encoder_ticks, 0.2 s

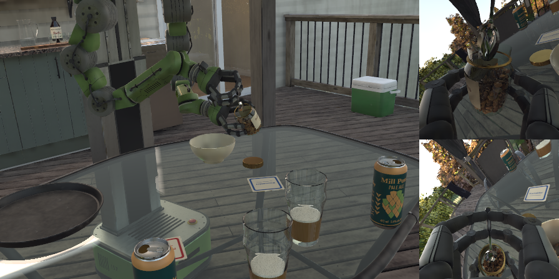R joints -30 -32 45 109 137 66 -43, 541 -37 213, 93 12 -35, -14 -76 -63, 0, tips 18 -9 129, 18 5 129, -18 9 131, -18 -9 131. L joints -43 -35 35 90 86 57 -59, 508 54 96, 99 9 -14, -1 -81 -58, 66, tips 19 41 146, 18 -41 146, -18 -42 146, -18 40 146. Torso joints 606. Camera 1283 -1107 518, -60 73 -33, 78 62 -5
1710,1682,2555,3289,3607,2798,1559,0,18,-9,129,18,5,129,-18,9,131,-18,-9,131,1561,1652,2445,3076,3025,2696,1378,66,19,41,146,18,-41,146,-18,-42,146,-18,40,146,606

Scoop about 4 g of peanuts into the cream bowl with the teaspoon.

1704,1684,2627,3282,3501,2977,1529,0,18,-8,129,18,5,128,-18,4,128,-18,-4,129,1560,1651,2445,3077,3024,2696,1376,51,19,2,134,18,10,127,-18,10,127,-18,-9,128,606
